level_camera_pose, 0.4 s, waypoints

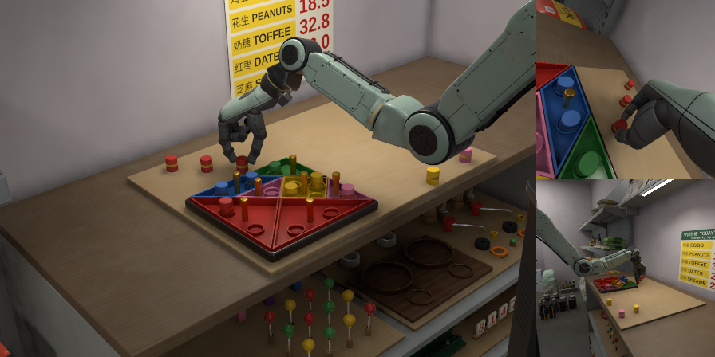R -87 675 1407, -5 100 1, -97 -5 23, 11, tips 20 34 149, 21 74 151, 8 53 82, -13 49 72. Base. Camera 726, -2 46 89, 100 4 0
R478669602495600501403495523011t500500500i500500500m500500500r500500500 B500500500

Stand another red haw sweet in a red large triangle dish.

R484657595495600501403495523000t501505499i501495499m500500498r500500499
